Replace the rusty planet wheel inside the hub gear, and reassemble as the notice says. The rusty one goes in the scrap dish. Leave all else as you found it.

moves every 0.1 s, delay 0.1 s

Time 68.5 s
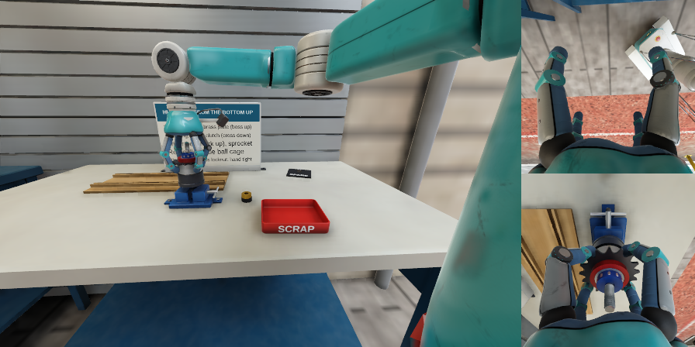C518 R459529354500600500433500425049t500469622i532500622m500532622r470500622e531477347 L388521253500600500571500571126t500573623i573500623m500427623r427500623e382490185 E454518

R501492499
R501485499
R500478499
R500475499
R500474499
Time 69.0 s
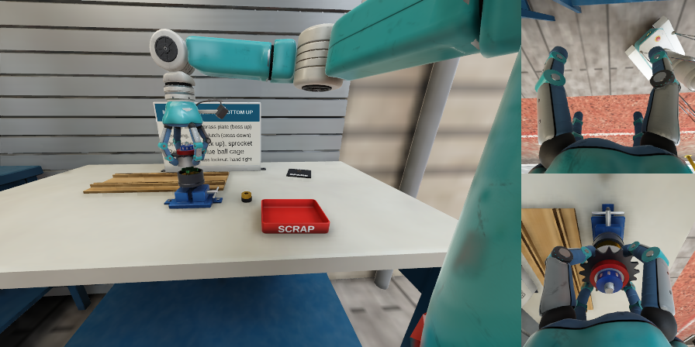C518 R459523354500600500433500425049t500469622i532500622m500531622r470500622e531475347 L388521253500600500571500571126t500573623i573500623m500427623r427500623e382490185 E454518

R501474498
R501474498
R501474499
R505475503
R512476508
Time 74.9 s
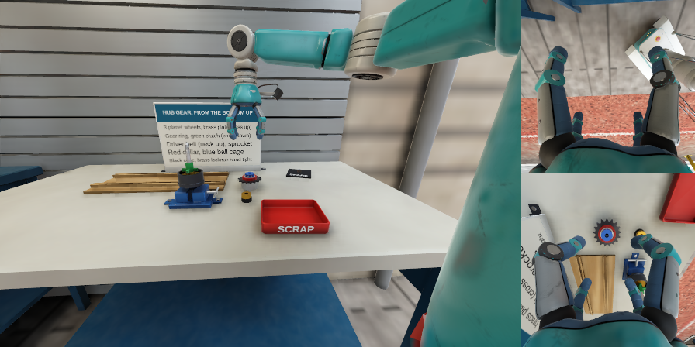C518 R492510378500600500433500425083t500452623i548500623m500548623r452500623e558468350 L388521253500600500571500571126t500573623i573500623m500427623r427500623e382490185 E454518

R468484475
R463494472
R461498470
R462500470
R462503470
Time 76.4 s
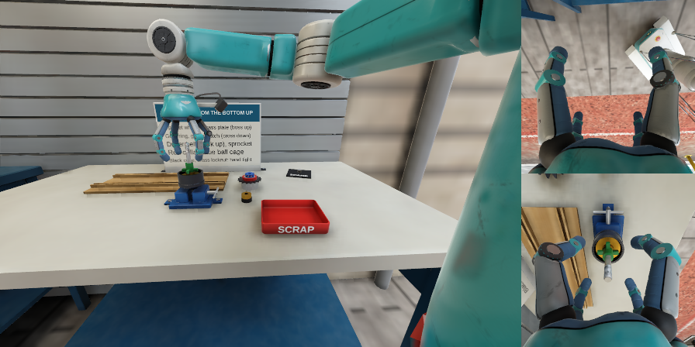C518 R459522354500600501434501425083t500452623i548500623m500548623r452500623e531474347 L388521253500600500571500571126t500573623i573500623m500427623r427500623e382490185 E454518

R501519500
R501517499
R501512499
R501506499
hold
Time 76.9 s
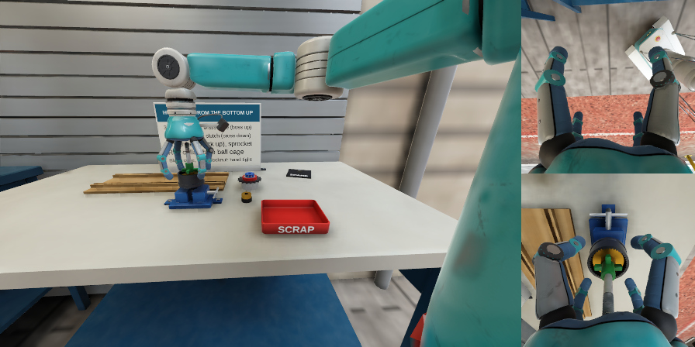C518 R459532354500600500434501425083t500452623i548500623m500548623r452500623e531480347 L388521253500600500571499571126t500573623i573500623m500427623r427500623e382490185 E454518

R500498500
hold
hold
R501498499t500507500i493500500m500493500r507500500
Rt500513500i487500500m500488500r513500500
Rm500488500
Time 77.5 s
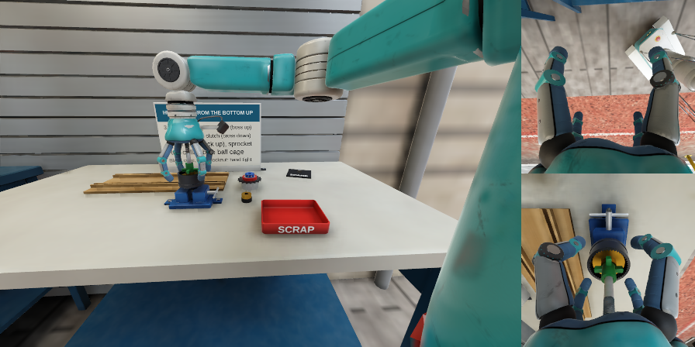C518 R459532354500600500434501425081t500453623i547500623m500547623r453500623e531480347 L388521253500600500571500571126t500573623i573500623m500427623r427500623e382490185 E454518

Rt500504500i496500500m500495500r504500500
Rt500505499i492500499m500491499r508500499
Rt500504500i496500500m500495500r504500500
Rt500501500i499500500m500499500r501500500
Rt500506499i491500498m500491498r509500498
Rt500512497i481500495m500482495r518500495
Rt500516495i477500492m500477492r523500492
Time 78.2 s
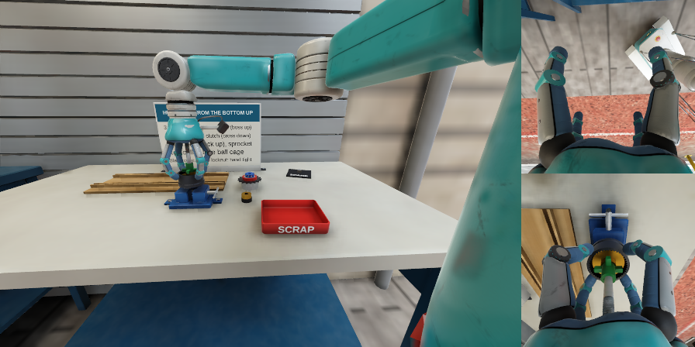C518 R459532354500600501434501425056t500465623i535500623m500535623r466500622e531480347 L388521253500600500571500571126t500573623i573500623m500427623r427500623e382490185 E454518

hold
R501497499r521500493
R501494499
R501486499
R500480499
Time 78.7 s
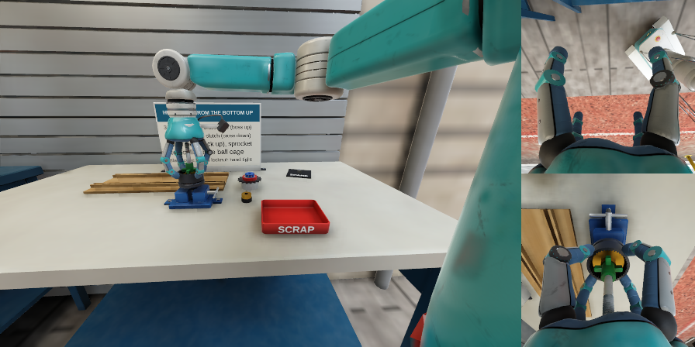C518 R459531354500600501434501425054t500466623i534500622m500534622r467500622e531480347 L388521253500600500571500571126t500573623i573500623m500427623r427500623e382490185 E454518

R500476499
R501475499499500500500
R501474500
R501474500e499486499
R501474499e499485499 Le500501500
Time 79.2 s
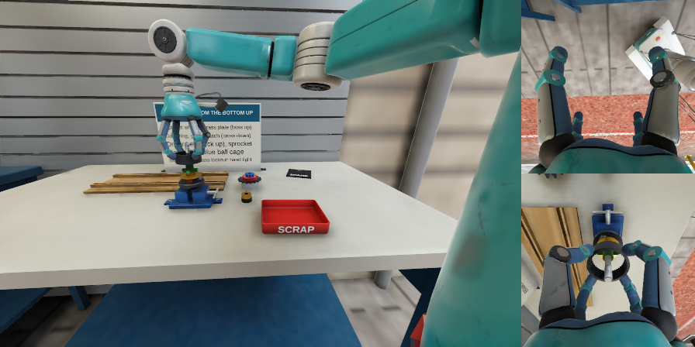C518 R459519354500600500434500425054t500466623i534500622m500534622r467500622e531475347 L388521253500600500571500571126t500573623i573500623m500427623r427500623e382490185 E454518

R500475499e499486499
R501476499
R503473500
R513477502
R524480506500502500500
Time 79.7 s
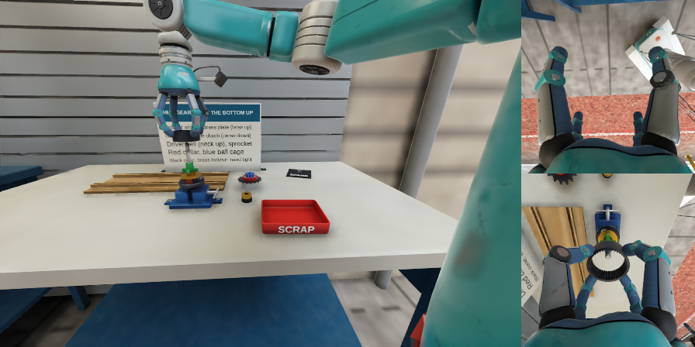C518 R460506354500600500434500425054t500466623i534500622m500534622r467500622e531467346 L388521253500600500571499571126t500573623i573500623m500427623r427500623e382490185 E454518

R537487511500503500500
R546494513500503500500
R550497514500503500500
R550498514500503500500
R549498513500502500500
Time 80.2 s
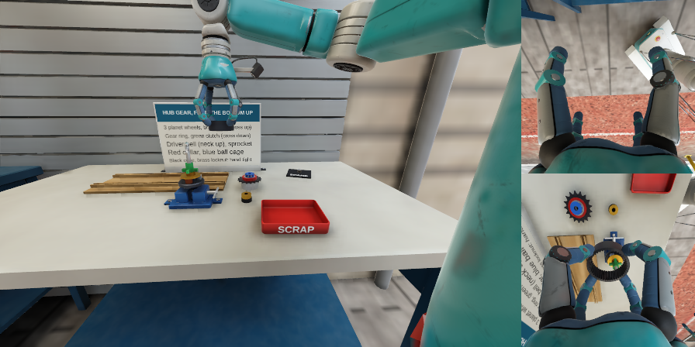C518 R481502360500600500430500428054t500466623i534500622m500534622r467500622e549465350 L388521253500600500571499571126t500573623i573500623m500427623r427500623e382490185 E454518

R549499513500502500500e547494497
R549498514500503500500
R549501514500503500500
R546509513500503500500
R540521511500503499500
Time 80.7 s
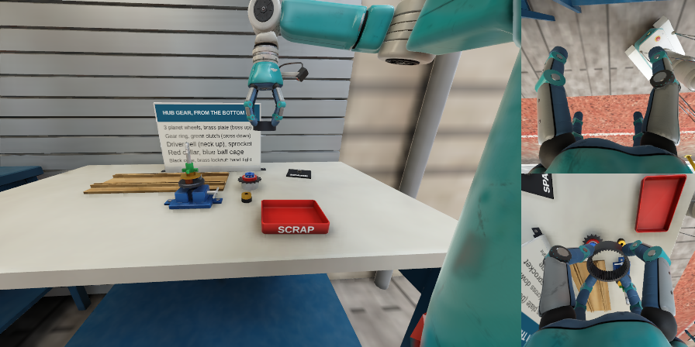C518 R507504368500600500427500432054t500466623i534500622m500534622r467500622e574463348 L388521253500600500571499571126t500573623i573500623m500427623r427500623e382490185 E454518

R530533508500503499500
R520542505500503500500
R512547503500503500500
R506548501500503500500
R502548500500503500500
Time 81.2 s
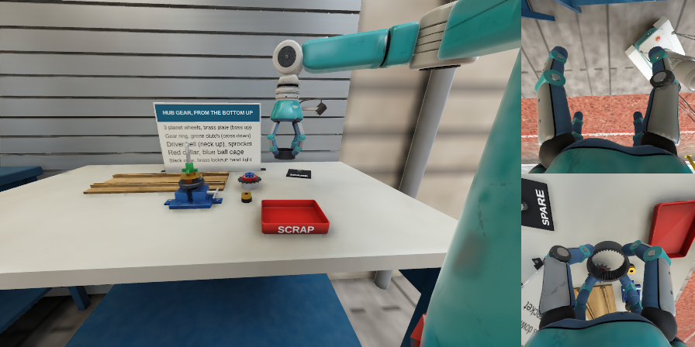C518 R519522371500600500424500436054t500466623i534500622m500534622r467500622e587466344 L388521253500600500571499571126t500573623i573500623m500427623r427500623e382490185 E454518

R501544499500503500500e498514502
R501536500501502500500
R501526500501502500500
R501517499
R501510499500500500500
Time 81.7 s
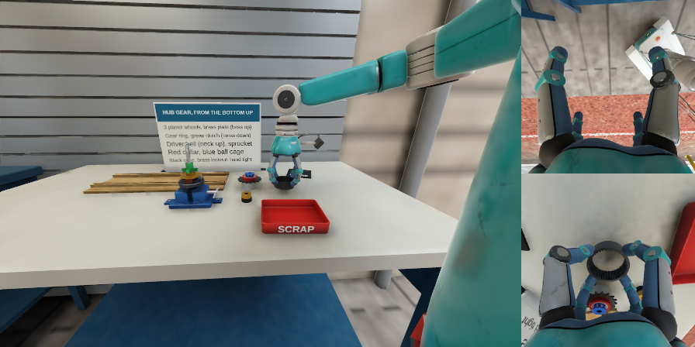C518 R520545371500600500420500439054t500466623i534500622m500534622r467500622e586474345 L388521253500600500571499571126t500573623i573500623m500427623r427500623e382490185 E454518

R500505499
R500503499
R500502500
R501502500
hold
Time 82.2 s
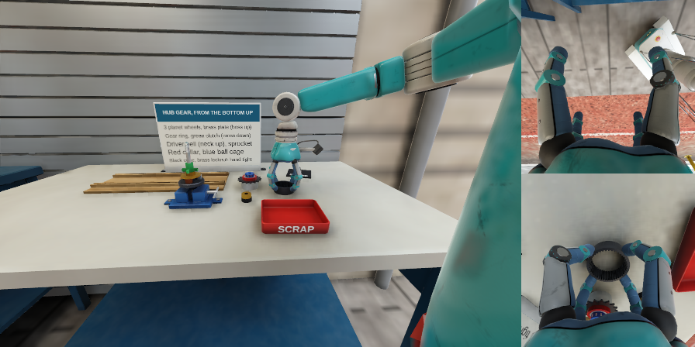C518 R520548372500600500421500439054t500466622i534500622m500534622r467500622e585476345 L388521253500600500571499571126t500573623i573500623m500427623r427500623e382490185 E454518

R501500499
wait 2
R501499499t500509498i487500497m500487497r513500497
R501498499t500502500i498500500m500498500r502500500
Rt500499500i501500500m500501500r499500500
R501497500t500498500i502500500m500502500r498500500
R501491500t500497500i503500500m500503500r497500500
R500482500t500496500i504500500m500504500r496500500
R500471499500499500500t500496500i504500500m500504500r496500500
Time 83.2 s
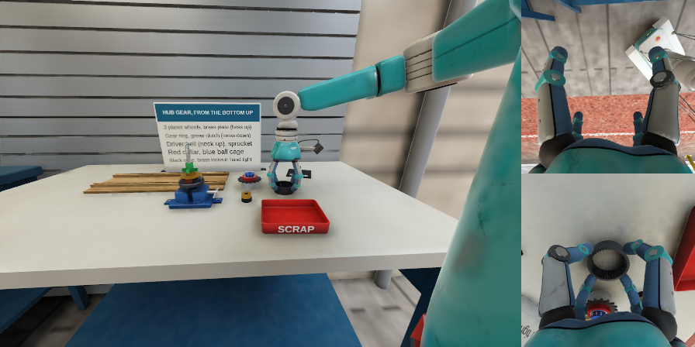C518 R520547371500600500421500439059t500464623i537500623m500537623r464500623e585475345 L388521253500600500571500571126t500573623i573500623m500427623r427500623e382490185 E454518

R500462499500498500500t500497500r496500500
R500454499500497500500
R500449499500497500500
R499445499500497500500t500499500
R495446498500497500500
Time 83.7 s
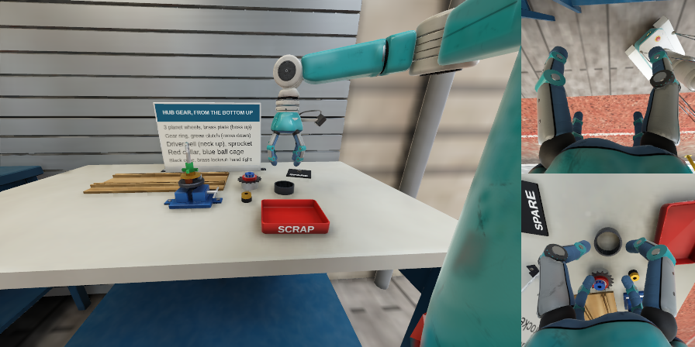C518 R520526371500600500423500436067t500460623i540500623m500540623r460500623e587468344 L388521253500600500571500571126t500573623i573500623m500427623r427500623e382490185 E454518

R487450495500497500500e487486503
R478457492500497500500
R466472490500497500500
R457487487499497500500
R451496485500497500500
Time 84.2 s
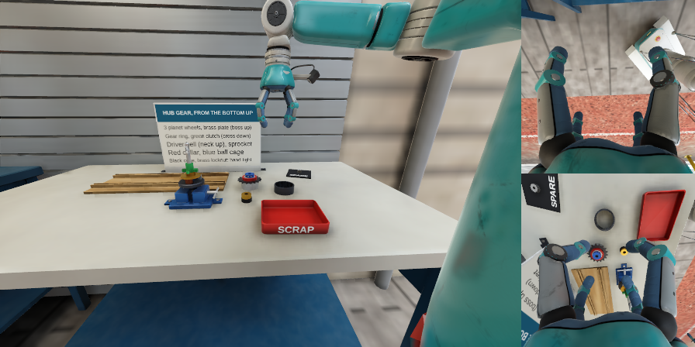C518 R510503369500600500427500432067t500459623i540500623m500540623r459500623e578462347 L388521253500600500571500571126t500573623i573500623m500427623r427500623e382490185 E454518

R450499484500497500500
R450499484500497500500
R450499484500497501500
R450499484500497501500e454498497
R451499485500497500500e451499494
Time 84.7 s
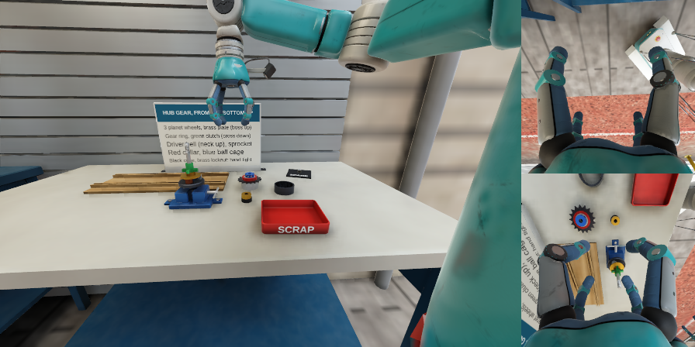C518 R483502361500600500431500428067t500459623i540500623m500540623r459500623e553466350 L388521253500600500571500571126t500573623i573500623m500427623r427500623e382490185 E454518

R454502486501497500500e453503492
R459507487500497501500e461505491
R473512491500498501500e476504493
R485513495e488506496 Le500503501
R495509498500499500500
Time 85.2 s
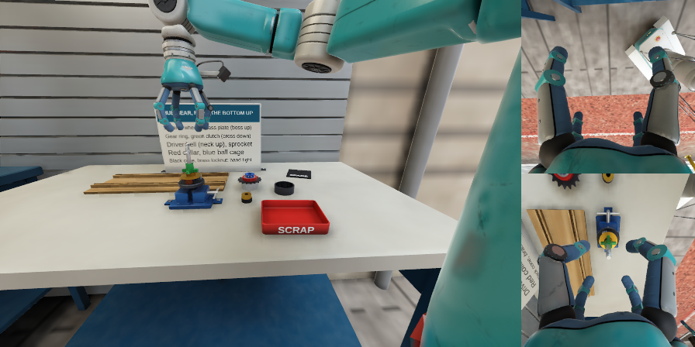C518 R460505354500600500434500424067t500459623i540500623m500540623r459500623e531466346 L388521254500600500571499571126t500573623i573500623m500427623r427500623e382490185 E454518

R500502499
hold
hold
R501506499t500504500i496500500m500496500r504500500
R501515499t500512500i488500500m500488500r512500500
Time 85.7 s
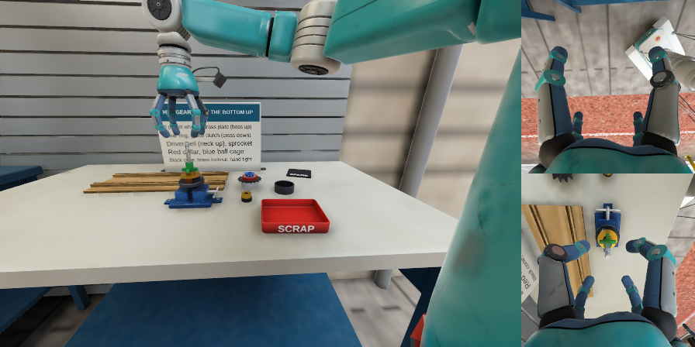C518 R459508354500600500435500424067t500459623i540500623m500540623r459500623e530467346 L388520253500600500571499571126t500573623i573500623m500427623r427500623e382490185 E454518

R501521500
R501523500t500512500i488500500m500488500r511500500
R501524499r508500500
R501523499t500504499i494500499m500494499r506500499
R501520499t500502500i498500500m500498500r502500500
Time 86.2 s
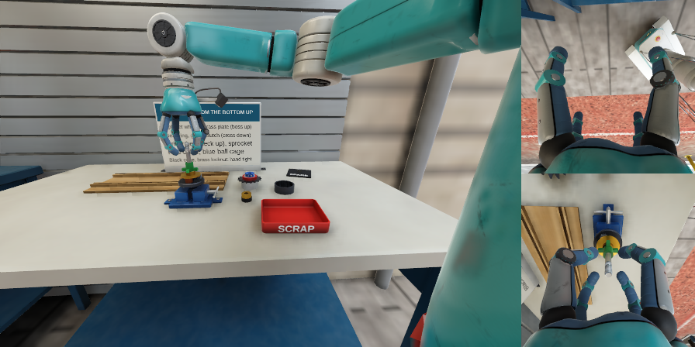C518 R459519354500600499435500424040t500474623i527500623m500527623r472500623e531473347 L388520253500600500571499571126t500573623i573500623m500427623r427500623e382490185 E454518

R500516500t500501500i498500500m500498500r501500500
R500508500t500507498i491500497m500490497r509500497
Rt500502500i498500500m500498500r502500500
Rt500503499i496500499m500496499r504500499
Rt500507497i489500496m500490496r510500496
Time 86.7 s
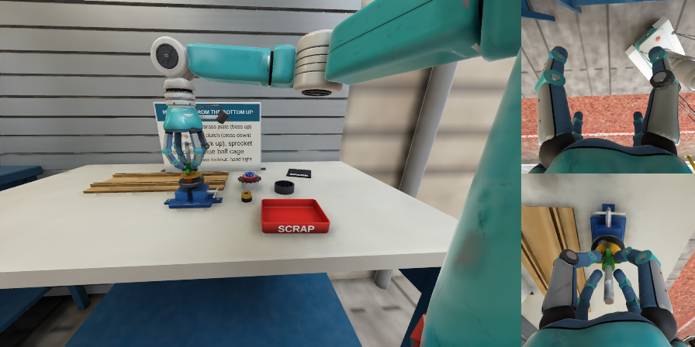C518 R459527354500600499435500424027t500479622i520500621m500520621r479500621e531477347 L388520253500600500571499571126t500573623i573500623m500427623r427500623e382490185 E454518

R501498499t500499500i500500501m500500501r500500501
Rt500499502i502500502m500501502r498500502
Rt500505503i501500503m500501503r504500503
Rt500508502
Rt500505500i496500500m500496500r504500500
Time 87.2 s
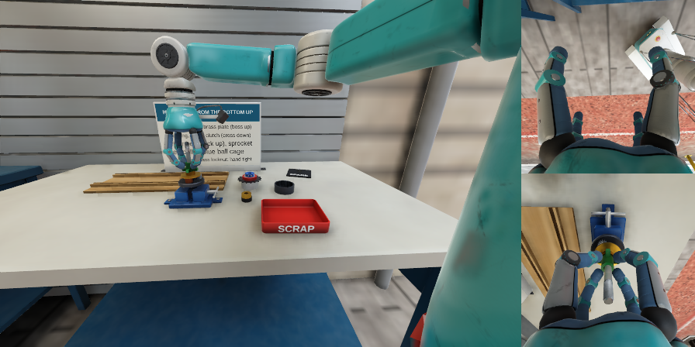C518 R459527354500600499435500424024t500481623i519500623m500518623r481500623e531477347 L388520253500600500571499571126t500573623i573500623m500427623r427500623e382490185 E454518

Rt500503500i495500500m500495500r504500500
Rt500501499i495500500m500495500r501500500
Rt500504499i498500499m500497499r504500499
Rt500507497i493500496m500493496r509500496
Rt500509496i491500495m500490494r512500494
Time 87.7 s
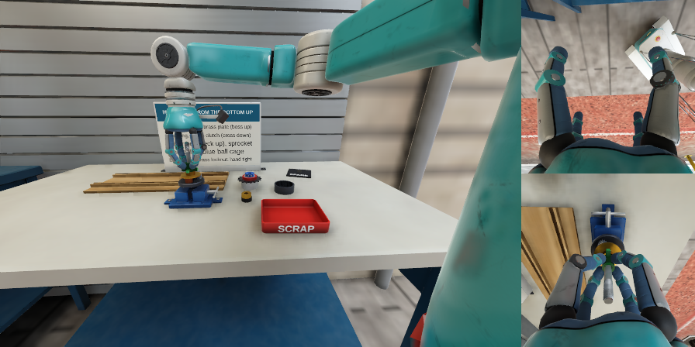C518 R459527354500600499435500424015t500486624i515500623m500515624r486500624e531477347 L388520253500600500571499571126t500573623i573500623m500427623r427500623e382490185 E454518

Ri491500495r511500494
R501497499501499500500
R501495499t500508496m500490495
R501489499i491500495
R501483499m500489494
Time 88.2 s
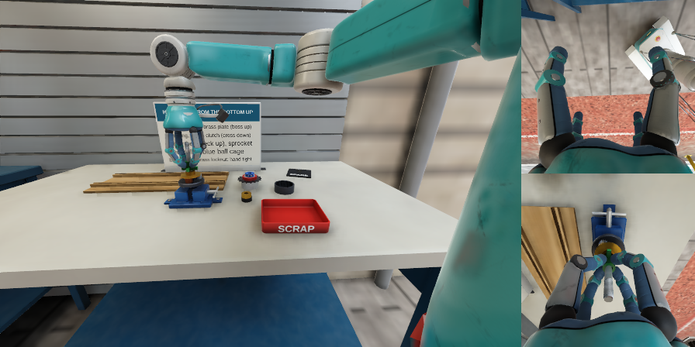C518 R459526354500600500436500423013t500488623i514500622m500514623r487500623e531477347 L388520253500600500571500571126t500573623i573500623m500427623r427500623e382490185 E454518

R501478499i490500495r511500494
R501476499t500508495
R501475499m500488494
R501476499
R500475499i489500495r512500494
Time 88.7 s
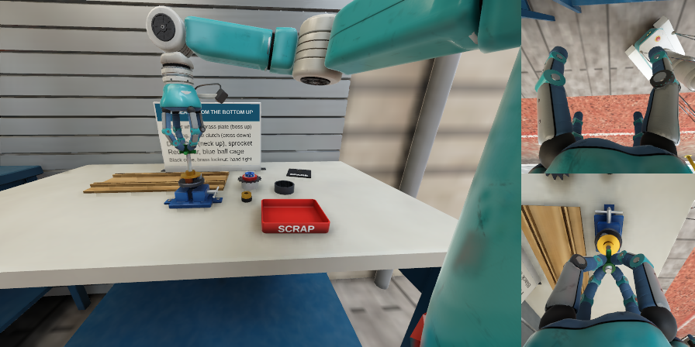C518 R459514354500600500436500423013t500488623i514500622m500514622r487500622e531472346 L388520253500600500571500571126t500573623i573500623m500427623r427500623e382490185 E454518

R501476497t500509496e500486499 Le500499500
R506476491i489500494m500487493r512500493
R512478484i488500494
R519485473t500509495m500486493
R525495464r512500493
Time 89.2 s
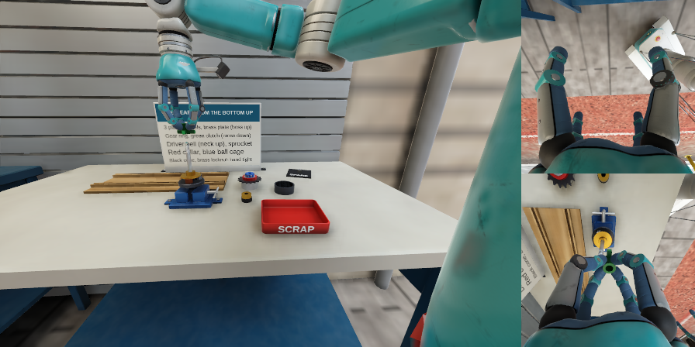C518 R462503349500600501436501423013t500488623i514500622m500514622r488500622e532466347 L388521253500600500571500571126t500573623i573500623m500427623r427500623e382490185 E454518

R527507462
R525518464
R518531473
R512541482
R508547489e508521502
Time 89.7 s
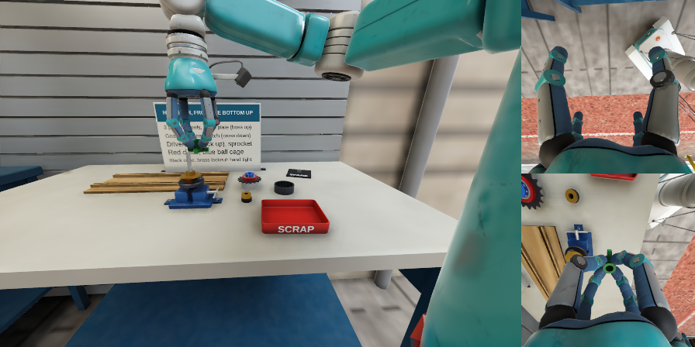C518 R474513332500600501436501423012t500488623i514500622m500515623r488500622e543470349 L388521253500600500571499571126t500573623i573500623m500427623r427500623e382490185 E454518

R505548494e506522501
R502547497e503523500
R501546499
R500539500
R501530500i487501493m501485492r512501494
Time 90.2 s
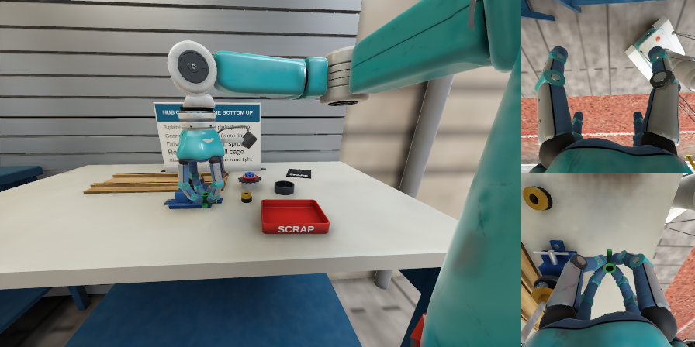C518 R475539330500600500436500423012t500488623i514500622m500515623r488500622e545482350 L388521253500600500571499571126t500573623i573500623m500427623r427500623e382490185 E454518

R501519499
R501512499
R500506500
R500504500
R500503500
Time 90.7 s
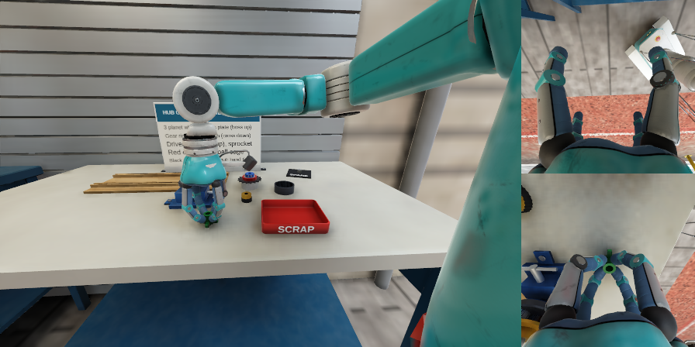C518 R475548330500600500436500423013t500488623i514500622m500515623r488500622e545488349 L388521253500600500571499571126t500573623i573500623m500427623r427500623e382490185 E454518

R501502499
hold
Ri488501494m501486492r512501494
R501500500
hold
Rt500506497i491501496m501489495r509501496
R501499500t500502499i497500499m500496499r503500499
R501498500t500499500i501500500m500501500r499500500
Rt500498500i502500500m500502500r498500500
R501497499t500497500i503500500m500503500r497500500
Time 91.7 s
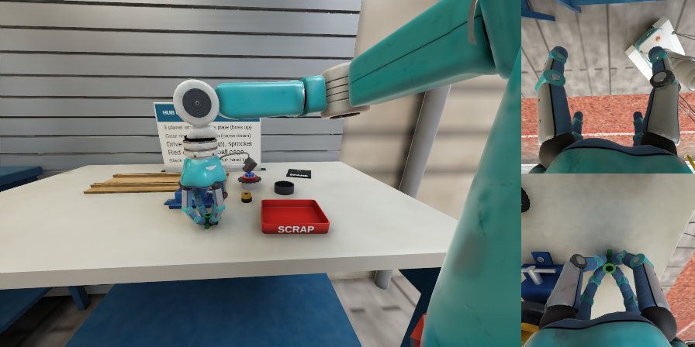C518 R475548330500600500436500423015t500487623i515500622m500516623r486500623e545488349 L388521253500600500571499571126t500573623i573500623m500427623r427500623e382490185 E454518

R501490499t500496500i504500500m500504500r496500500
R500480499t500494500i506500500m500505500r494500500
R500470499t500495500i503500500m500503500
R500463500t500496500i502500500
R501456499
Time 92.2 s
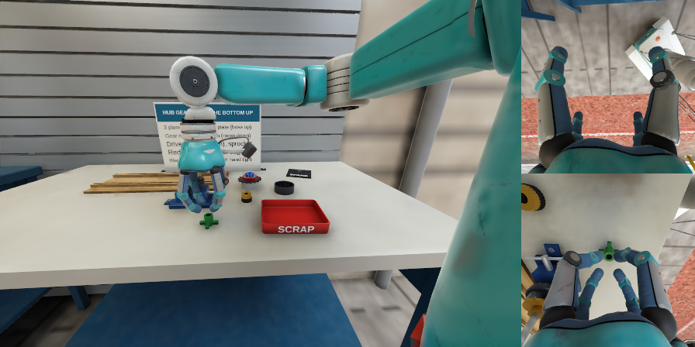C518 R475539330500600500436500423027t500480623i520500622m500521623r480500623e545485349 L388521253500600500571499571126t500573623i573500623m500427623r427500623e382490185 E454518

R501451499
R500448501i501500500
R498448503i501500500
R494451508i501500500e494474498 Le500500500
R490456514i500500501
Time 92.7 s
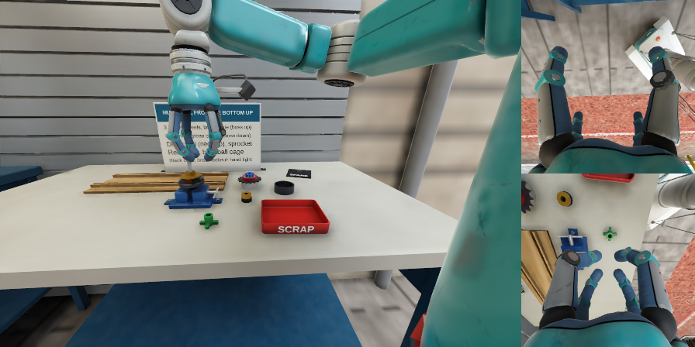C518 R475513331500600500436500423028t500479623i521500622m500521623r479500623e544472350 L388521253500600500571500571126t500573623i573500623m500427623r427500623e382490185 E454518

R484469524
R479483531
R475495537
R475504537
R480514529
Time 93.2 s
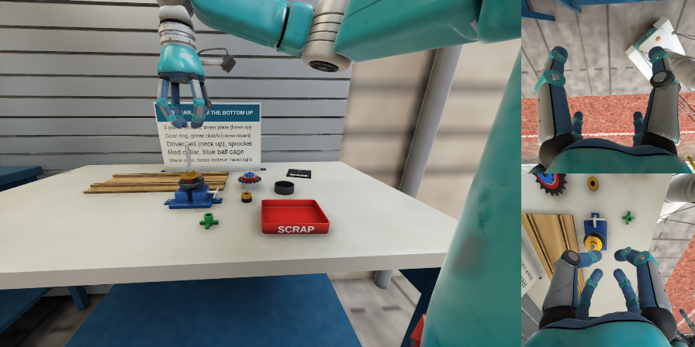C518 R464503346501600500436500423028t500479623i521500623m500521623r479500623e536466348 L388521253500600500571500571126t500573623i573500623m500427623r427500623e382490185 E454518

R487523519
R495527509
R499526503
R501526500
R501526499500500501500
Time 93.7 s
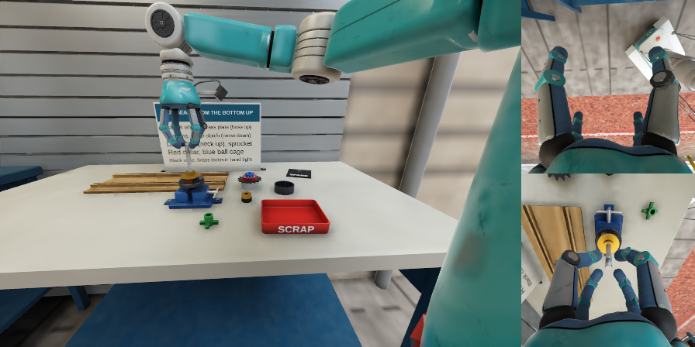C518 R459516354500600500436500423028t500479623i521500623m500521623r479500623e531471346 L388521253500600500571500571126t500573623i573500623m500427623r427500623e382490185 E454518

R501526499e503512501
R501525499e502509501
R500523499
R501519499
R500509499
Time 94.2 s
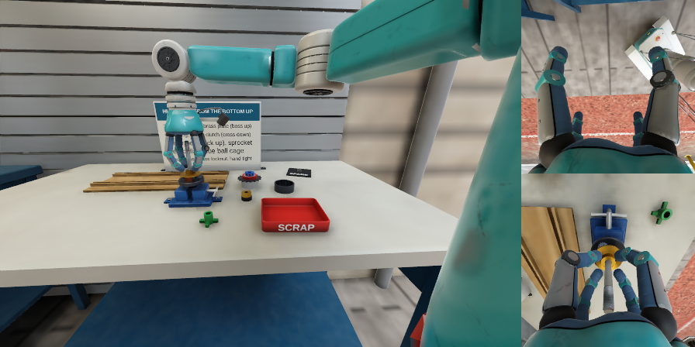C518 R459529354500600500436500423028t500479623i521500623m500521623r479500623e532477347 L388520253500600500571499571126t500573623i573500623m500427623r427500623e382490185 E454518

hold
hold
Ri501500500
R501499500t500504500i496500500m500497500r503500500
Rm500496500r504500500
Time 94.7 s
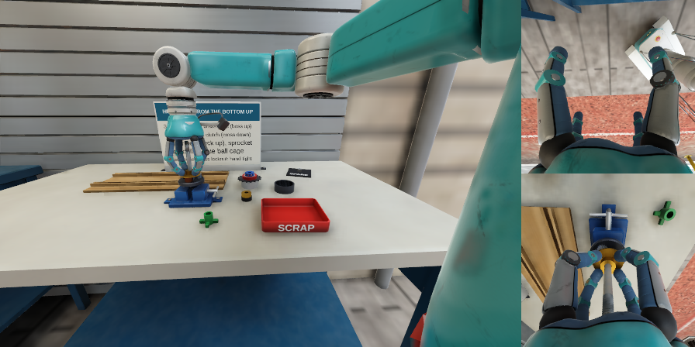C518 R459531354500600500436500423028t500479623i521500623m500521623r479500623e532478347 L388520253500600500571500571126t500573623i573500623m500427623r427500623e382490185 E454518

Rt500499500i496500500
Ri495500500m500496500r504500500
Rt500501500i499500500m500499500r501500500
Rt500506498i495500497m500494497r505500497
Rt500510497i490500495m500490495r510500495
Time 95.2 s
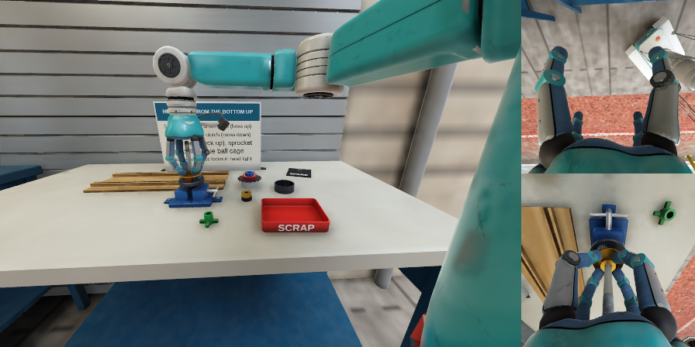C518 R459530354500600500436500423024t500480623i516500623m500518623r483500623e532478347 L388520253500600500571499571126t500573623i573500623m500427623r427500623e382490185 E454518

Rt500510496i489500495m500489495r511500495
Rt500507497i489500495m500489495r511500495
R501497499i488500494m500487494r513500494
R501494500t500506497
R500487500
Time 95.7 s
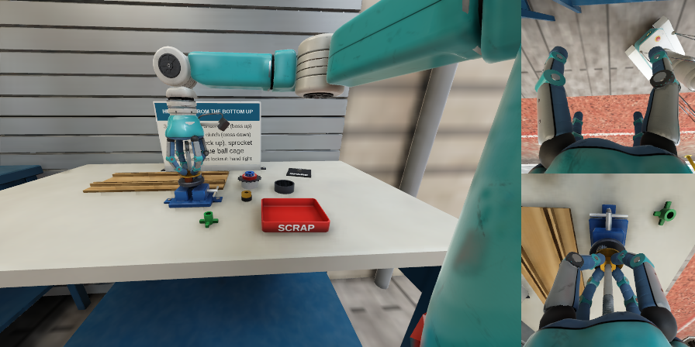C518 R459531354500600500436500423017t500485622i515500622m500515622r484500622e532478347 L388520253500600500571499571126t500573623i573500623m500427623r427500623e382489185 E454518

R500479499
R501474499
R501473499m500489494
R500472499
R501471499
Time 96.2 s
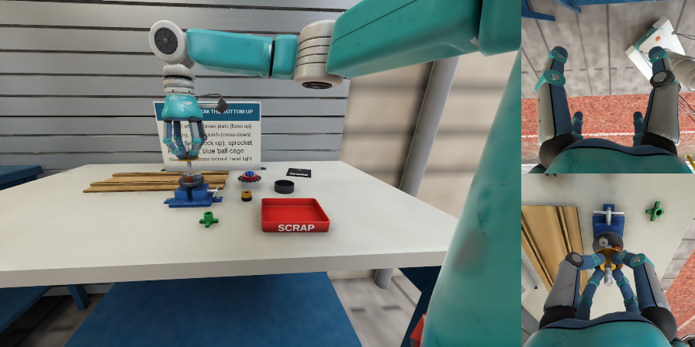C518 R459519354500600500436500423016t500485622i515500622m500515622r485500622e532474347 L388520253500600500571500571126t500573623i573500623m500427623r427500623e382489185 E454518

R501472499
R501473498
R499474490
R498477479
R497485464
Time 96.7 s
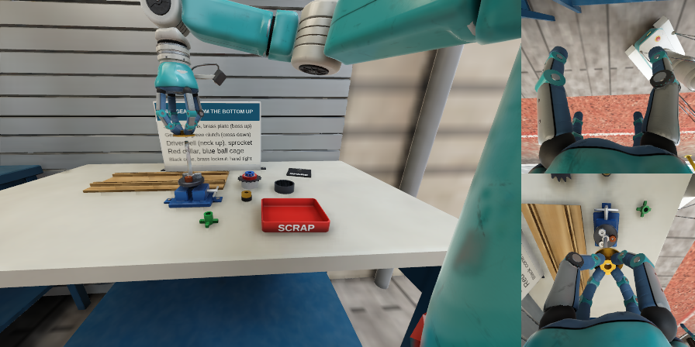C518 R459507352500600500436500423016t500485622i515500622m500515622r485500622e530467346 L388520253500600500571500571126t500573623i573500623m500427623r427500623e382490185 E454518

R497494453e495496498
R496504450e492500497
R496513452
R497530462
R497539474
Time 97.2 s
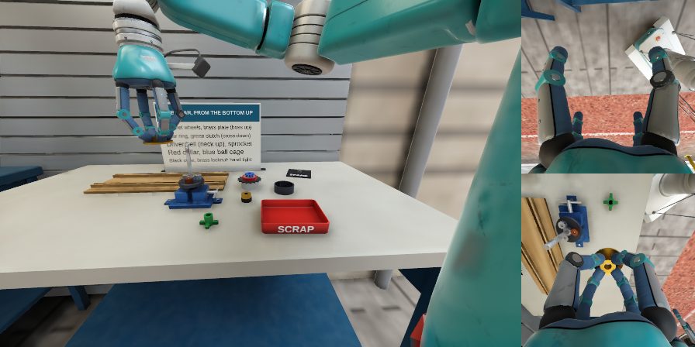C518 R456509327500600501436500423016t500485622i515500622m500515622r485500622e527468345 L388521253500600500571499571126t500573623i573500623m500427623r427500623e382490185 E454518

R500547483
R500549490
R500550496
R501548499
R501541500i487500493
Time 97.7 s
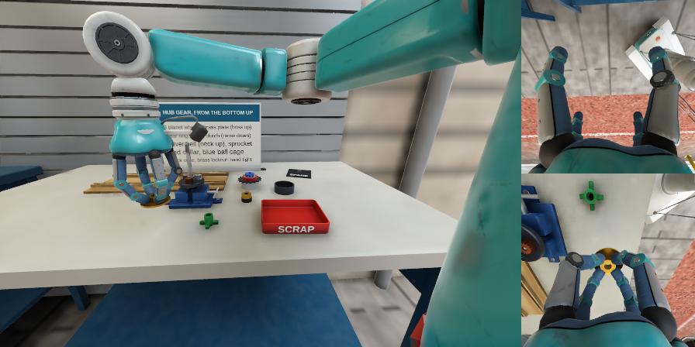C518 R456535321500600500436500423016t500485622i515500622m500515622r485500622e525481344 L388521253500600500571499571126t500573623i573500623m500427623r427500623e382490185 E454518

R501531499
R501520499
R501512500
R500506500
R500504499
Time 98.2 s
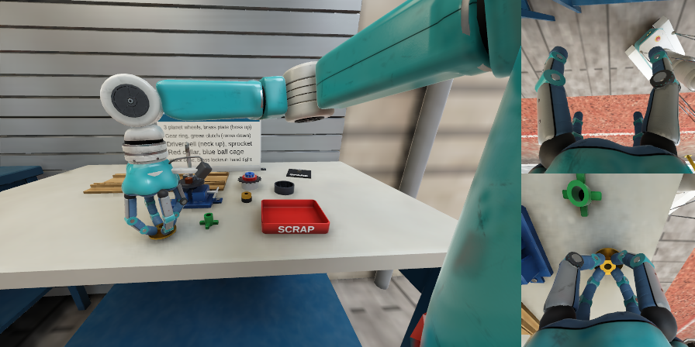C518 R456549321500600500436500423016t500485622i514500622m500515622r485500622e525490343 L388521253500600500571500571126t500573623i573500623m500427623r427500623e382490185 E454518

R501502499e499498500
R501502500
R501501500
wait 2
R501500499t500503498i494500497m500494497r506500497
R501498499t500500501i499500500m500499500r501500500
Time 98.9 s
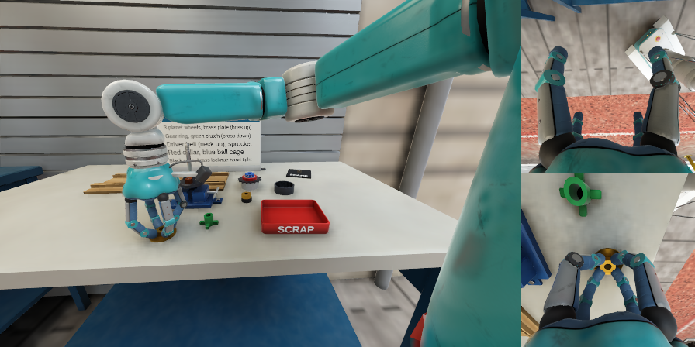C518 R456550321499600500436500423017t500485622i515500622m500515622r485500622e525490343 L388521253500600500571499571126t500573623i573500623m500427623r427500623e382490185 E454518

Rt500498500i501500500m500501500r498500500
R501497500t500497500i503500500m500503500r497500500
R501492500
R501486499t500498500m500502500r498500500
R500484499i503500500m500502500r498500500
R500486499t500498501i504500501m500503501r497500501
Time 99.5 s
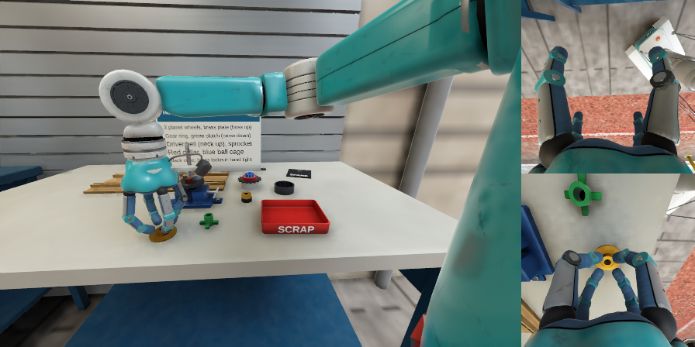C518 R456547321500600500436500423023t500481622i518500622m500518622r481500622e525489343 L388521253500600500571499571126t500573623i573500623m500427623r427500623e382490185 E454518

R501491500t500498501m500503501
Rt500498501r498500501
hold
Rt500499500i501500500m500501500r499500500
Rt500498500i502500501m500502500r499500500
Rt500492503i511500503m500508503r489500503
Rt500476505i534500504m500524505r466500504
Rt500461503i556500496m500540503r444500496
